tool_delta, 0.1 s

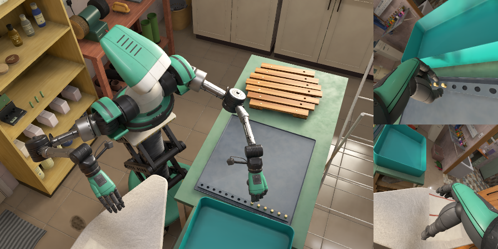R -356 1179 625, 0 100 0, 66 0 -75, 96, tips 15 -12 123, 21 106 124, 4 106 125, -12 107 122, -28 104 102. L 205 1376 708, -1 100 0, -12 0 99, 9, tips 15 -30 124, 16 -64 125, 6 -43 74, -10 -40 66, -22 -39 60. Base. Camera 1449, -5 77 63, 100 6 0

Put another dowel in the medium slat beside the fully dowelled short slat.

R501500500t500500500i500500500m500500500r500500500l500500500 L501498505501500501501t500500500i500500500m500500499r500500499l500500500 B500500500
